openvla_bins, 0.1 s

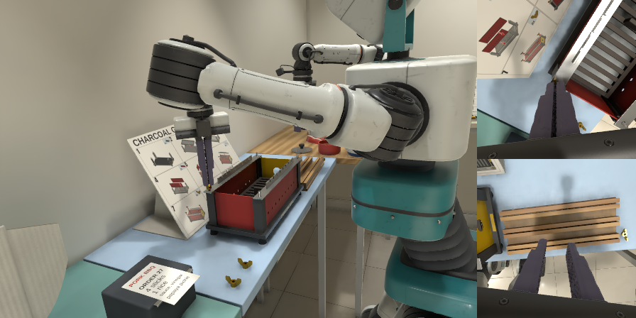R 225 -114 1157, 3 94 33, 64 -27 72, 30. L -77 54 812, 8 96 28, 97 -14 20, 2. Base. Camera 1279, -8 -96 -29

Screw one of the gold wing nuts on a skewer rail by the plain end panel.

128 128 128 128 128 128 61 128 128 128 128 128 128 0 128 128 128
